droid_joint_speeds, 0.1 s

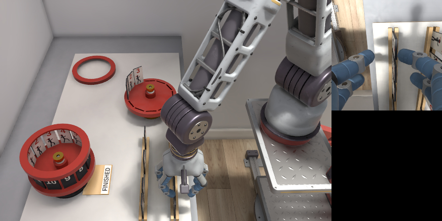R joints -33 19 129 0 32 33, 628 225 128, 0 0 -100, 100 -1 0, 29, tips 19 -23 146, 18 22 147, -18 41 147, -18 -41 146. Torso joints 411. Base. Camera 677 619 807, -2 -70 -72, -100 3 0

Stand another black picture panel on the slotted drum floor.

[0.08, 0.24, -0.07, 0.00, -0.17, -0.07, 0.76, 0.000, 0.000, 0.000, 0.000, 0.000, 0.000, 0.000, 0.000, 0.000, 0.000, 0.000, 0.000, 0.000, 0.000, 0.000, 0.00]
